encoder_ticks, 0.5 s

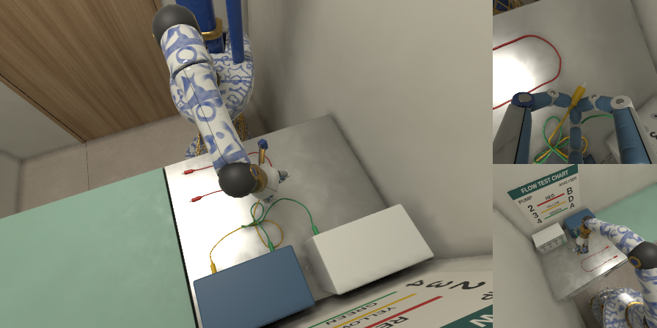R joints -12 43 12 73 17 76 -36, 512 266 79, -31 33 -89, 63 77 7, 6, tips 0 -14 132, 5 9 131, -6 5 130. Torso joints 504. Base. Camera 761 218 731, -43 -4 -90, 0 100 -4
1912,2533,2185,2882,2245,2909,1637,6,0,-14,132,5,9,131,-6,5,130,504,0,0,2048

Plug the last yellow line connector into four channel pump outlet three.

1866,2438,2141,3060,2401,2655,1989,0,0,-3,125,-5,-3,121,5,-3,120,504,0,0,2048
